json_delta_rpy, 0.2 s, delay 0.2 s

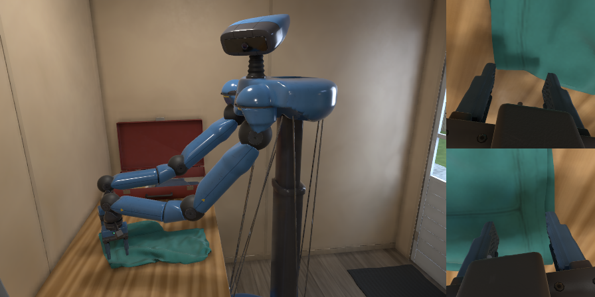R 668 -55 84, 0 0 -100, 91 42 0, 58. L 614 100 66, -1 0 -100, -97 -25 1, 58. Base. Camera 297 1166 785, -11 -96 -27, -99 12 -2

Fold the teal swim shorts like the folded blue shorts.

{"right": {"position": {"x": -0.2, "y": 0.1, "z": -8.1}}, "left": {"position": {"x": 0.4, "y": 0.2, "z": -8.1}}}
